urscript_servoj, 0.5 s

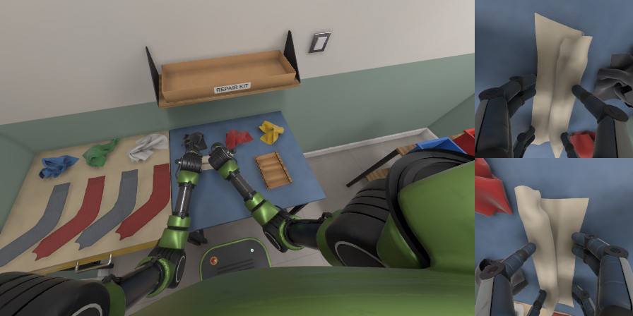R joints -26 7 94 -28 -53 -145, 586 -34 812, 24 0 -97, -97 2 -24, 55, tips 0 -37 145, 12 35 147, -12 35 146. L joints -20 4 97 -21 -51 -155, 588 86 812, 24 0 -97, 97 0 24, 55, tips 0 37 145, 12 -35 146, -12 -35 147. Torso joints 613. Base. Camera 100 -16 1604, 51 -12 -85, -23 -97 0
servoj([-0.4584, 0.1194, 1.6351, -0.4807, -0.9264, -2.5374]) # right
rq_move(144) # right
set_thumb([0.000, -0.037, 0.145]) # right
set_index([0.012, 0.035, 0.147]) # right
set_middle([-0.012, 0.035, 0.146]) # right
servoj([-0.3409, 0.0711, 1.6950, -0.3631, -0.8882, -2.6999]) # left
rq_move(144) # left
set_thumb([0.000, 0.037, 0.145]) # left
set_index([0.012, -0.035, 0.146]) # left
set_middle([-0.012, -0.035, 0.147]) # left
set_torso([0.613])
set_base([0.000, 0.000, 0.0000])

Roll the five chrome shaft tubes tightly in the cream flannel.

servoj([-0.4673, 0.1009, 1.6606, -0.4852, -0.9373, -2.5321]) # right
servoj([-0.3474, 0.0513, 1.7200, -0.3676, -0.8958, -2.6948]) # left
rq_move(143) # left
set_middle([-0.012, -0.036, 0.147]) # left
set_base([0.000, 0.000, -0.0001])
